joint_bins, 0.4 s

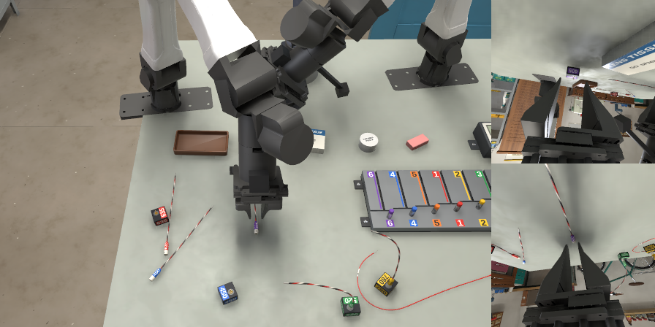R joints 29 8 117 31 106 31, 384 -151 34, 47 -6 -88, 10 99 -1, 18. L joints 72 4 127 7 75 -16, 151 -82 42, -4 -69 -72, 100 -7 1, 42. Camera 786 -217 692, -61 8 -79, 13 99 -1

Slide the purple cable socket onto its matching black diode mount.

127 137 135 110 129 128 60 130 145 130 108 129 129 142
